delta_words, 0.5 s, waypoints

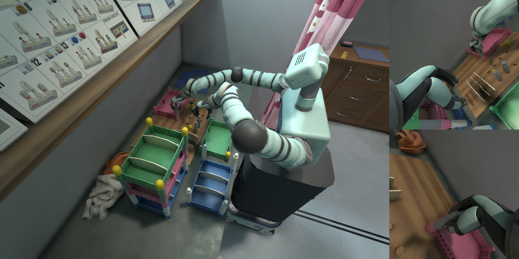R -91 817 873, -2 100 4, -100 -2 6, 17, tips 13 26 105, 20 56 105, 5 54 105. L 57 634 630, 0 100 0, 92 0 -39, 38, tips 13 -14 104, 20 -64 106, 5 -65 106. Base. Camera 935, 2 76 65, 100 -3 0

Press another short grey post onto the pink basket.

R left 1 down 1 away 1 tipaway 0 open 1t500499500i500501500m500501500 L left 13 away 18 cw 1 tipleft 1t500500500i500500500m500500500 B500500500
